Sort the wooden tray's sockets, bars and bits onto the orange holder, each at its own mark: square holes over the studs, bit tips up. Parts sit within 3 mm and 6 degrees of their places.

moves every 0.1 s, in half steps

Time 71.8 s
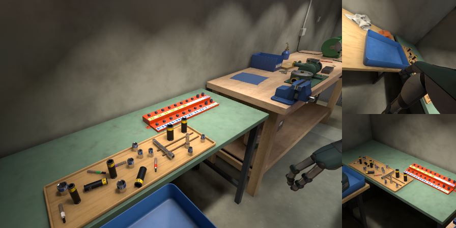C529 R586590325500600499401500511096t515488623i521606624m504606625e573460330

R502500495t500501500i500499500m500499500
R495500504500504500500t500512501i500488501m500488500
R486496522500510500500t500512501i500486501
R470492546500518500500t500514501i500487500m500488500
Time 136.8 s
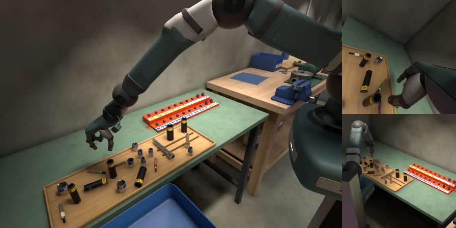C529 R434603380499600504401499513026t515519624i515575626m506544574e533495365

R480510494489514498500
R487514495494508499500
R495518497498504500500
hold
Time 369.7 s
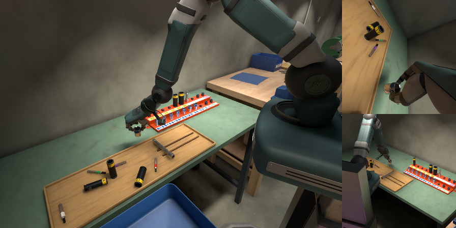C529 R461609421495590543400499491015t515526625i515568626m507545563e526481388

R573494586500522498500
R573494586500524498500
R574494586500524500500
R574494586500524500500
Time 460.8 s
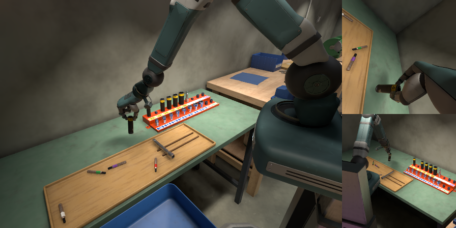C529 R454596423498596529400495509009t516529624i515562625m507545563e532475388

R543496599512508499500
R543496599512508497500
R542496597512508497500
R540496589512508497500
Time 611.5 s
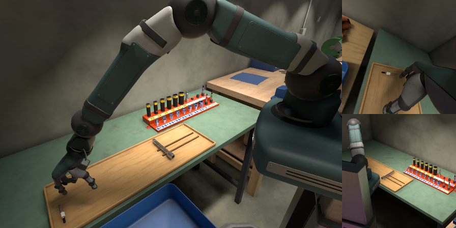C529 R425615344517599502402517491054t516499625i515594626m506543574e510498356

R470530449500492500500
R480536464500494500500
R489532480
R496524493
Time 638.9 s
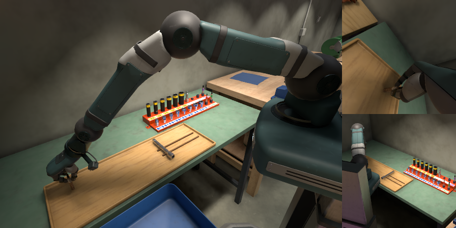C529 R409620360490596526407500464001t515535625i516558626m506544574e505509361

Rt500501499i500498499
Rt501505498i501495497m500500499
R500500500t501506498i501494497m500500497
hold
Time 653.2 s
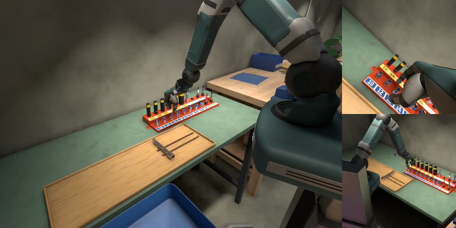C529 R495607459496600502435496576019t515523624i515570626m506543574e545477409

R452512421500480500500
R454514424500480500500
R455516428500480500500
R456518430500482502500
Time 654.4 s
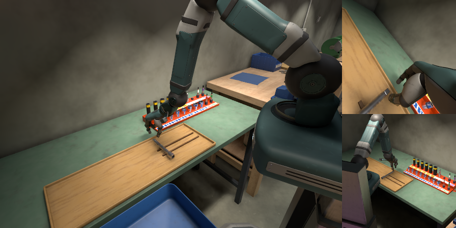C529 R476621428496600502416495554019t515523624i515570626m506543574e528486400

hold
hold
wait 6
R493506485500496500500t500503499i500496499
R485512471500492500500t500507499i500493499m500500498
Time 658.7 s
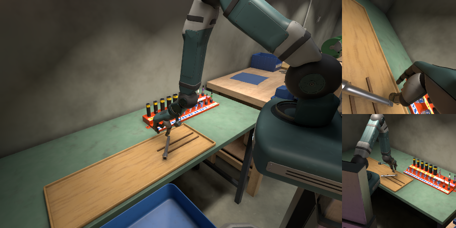C529 R487620427500599516409494540016t516525624i516569626m506543574e530484400

R506498501509488496500
R506498501509490496500
R507498503509490496500
R509500502509488496500
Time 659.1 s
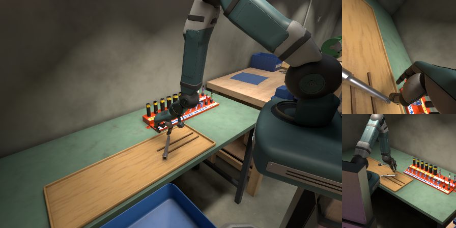C529 R488620428501597523405494532016t516525624i516569626m506543574e530483400

R508500500509488496500
R506500501509488496500
R506500501509490496500
R506500501509490496500
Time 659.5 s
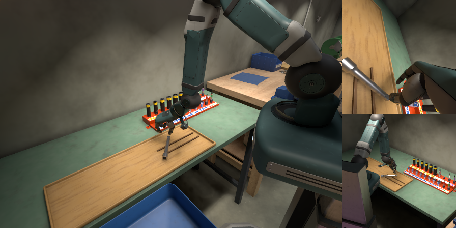C529 R490620428502595530403495524016t516525624i516569626m506543574e531483400

R506500501509490496500
R506500501509490494500
R508502500509490494500
R509502502509490496500
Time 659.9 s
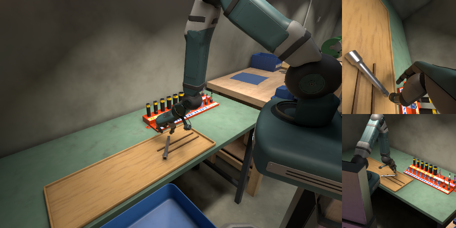C529 R491620428503593536401497516016t516525624i516569626m506543574e531483400

R507504503509490496500
R506504501509488496500
R506506501509490496500
R504510501507492496500
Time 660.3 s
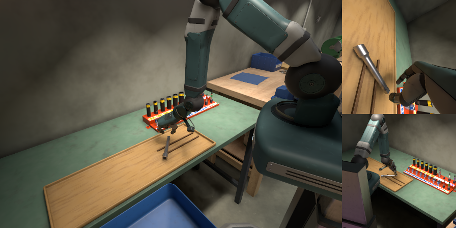C529 R492621429503590543400499508016t516525624i516569626m506543574e530484401

R502512502
R502508500502498500500
hold
hold
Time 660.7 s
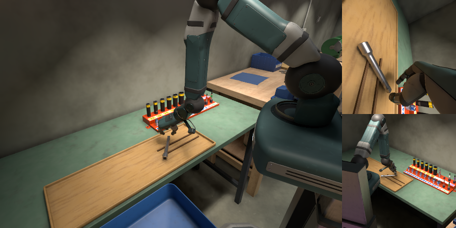C529 R493622429503590544400500507016t516525624i516569626m506543574e529486401

hold
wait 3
R501510504498502500500t500501500i500498499
R501520506498504500500
R501526504
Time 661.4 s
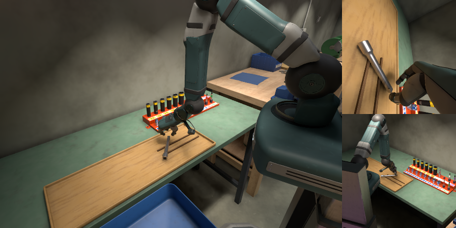C529 R493624429503590543400500508014t516526624i516567625m506543574e528488402

R500526500i499500500
R500520498
R500514500
R500508500
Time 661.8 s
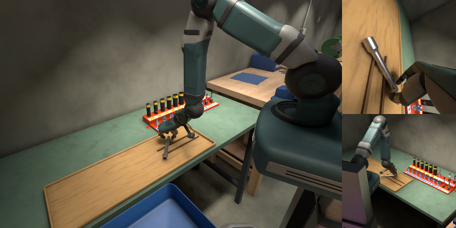C529 R493629430503590543400500508014t516526624i515568625m506543574e526492404

hold
hold
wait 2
Rt499505500i500496500
hold
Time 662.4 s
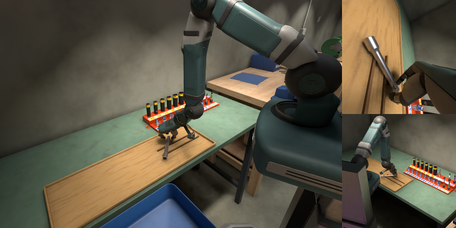C529 R493629429503590543400500508013t515527624i515567625m506543574e526492404

Rt499505500i500495500
Rt500505500i500495500
Rt500505500i500495500
Rt500505500i500495500
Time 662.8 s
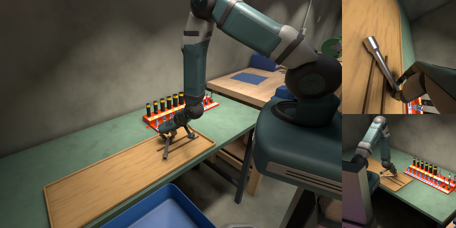C529 R493629429503590543400500508004t515533625i515561625m506543574e526492404

Rt500505500i500495500
Rt500502499i500498499
Rt501506498i501495498m500500499
Rt501510496i501491496m500500497
Rt501512496i502489496
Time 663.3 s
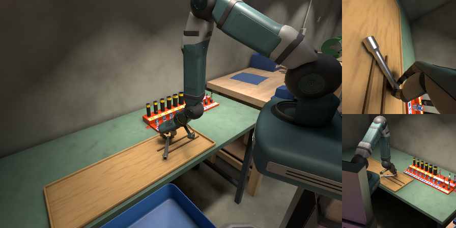C529 R493629430503590543400500508000t515536624i516558625m506543572e526492404

Rm500500497
Rm500500497
Rm500500497
Rm500500497
hold
Rm500500497
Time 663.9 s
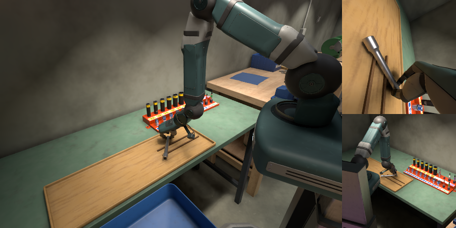C529 R493629430503590543400500508000t515536624i516558625m506544568e526492404

R500498498
Rm500500497
hold
Rm500501498
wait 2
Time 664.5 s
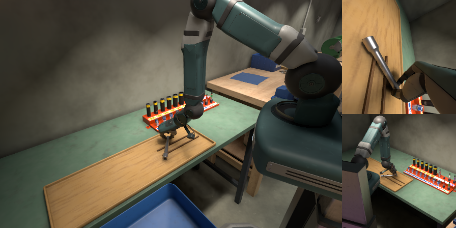C529 R493629429503590543400500508001t515536624i516558625m506545564e526492404

R500488498498500500500
R501476494
R500468492
R498464492498500500500
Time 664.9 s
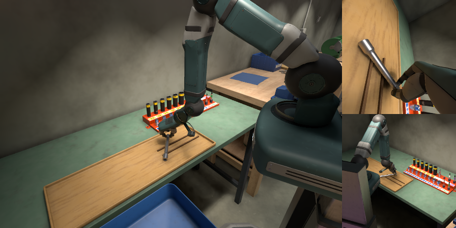C529 R493625428503591542400499508001t515536624i516558625m506545564e528488402

R497462488
R498458484496500499500
R499452478494500499500
R498446472494500499500
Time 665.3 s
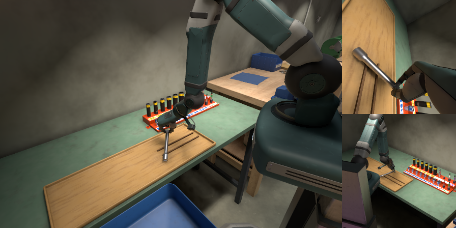C529 R492616425503592540400500508001t515536624i516558625m506545564e532480397

R496446466492500500500
R496448462490502500500
R496452456488504501500
R495456452486504503500
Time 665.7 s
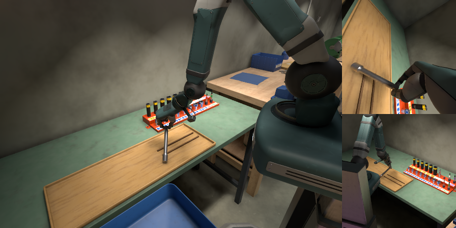C529 R492606417503594533400500510001t515536624i516558625m506545564e539470389

R494462446486504501500
R494468444484504502500
R495474440482506502500
R495478440482506502500
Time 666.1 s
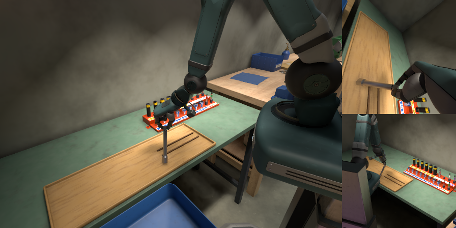C529 R491599405503597522401500513001t515536624i516558625m506545564e545463381

R495474450486506501500
R494466464490504502500t503511497m500500499
R496468480494502501500
R498474492
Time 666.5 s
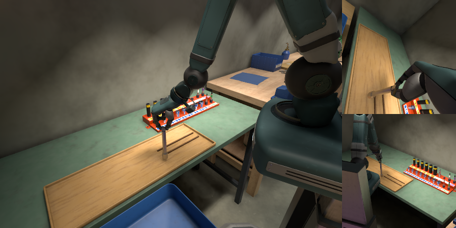C529 R490593397502599515401500516001t516536624i516558625m506545563e550459376

R499486496
hold
hold
R500498500
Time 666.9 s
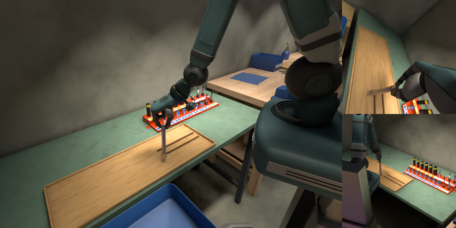C529 R490591397502599515401500516001t516536624i516558625m506545563e552458375

hold
hold
R500496500
R500494500
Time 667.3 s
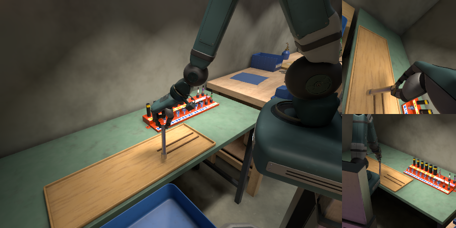C529 R490591397502599515401500516001t516536624i516558625m506545563e552458375

R501490504
R501484506500502500500t500511496
R505478511500504500500
R506472519500506500500
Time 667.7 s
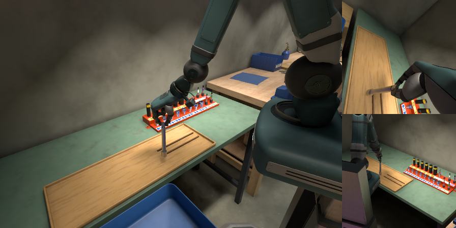C529 R490588398502599515402500518001t516536624i516558625m506545563e555457375

R511468530502508500500
R513464542502510500500
R516466554502512500500
R518468564502514500500
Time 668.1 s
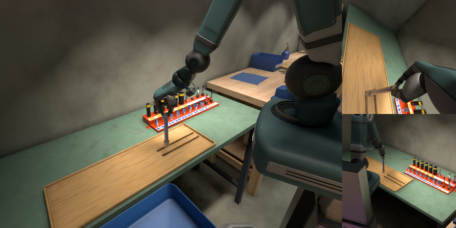C529 R493582406504599515403500524001t515536624i516558625m506545563e562455374

R520472571502516500500
R523476577504518499500
R527478582504518499500
R528478588504518499500
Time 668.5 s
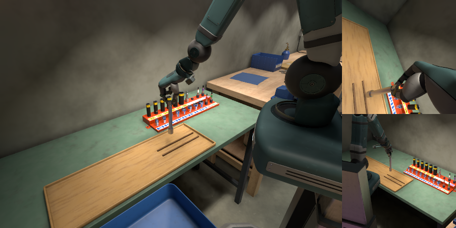C529 R497577419505599516406499535001t515536624i516558625m506545563e566454376

R529480594503518497500
R530482598503518497500
R533482601503518497500
R535482603504518499500
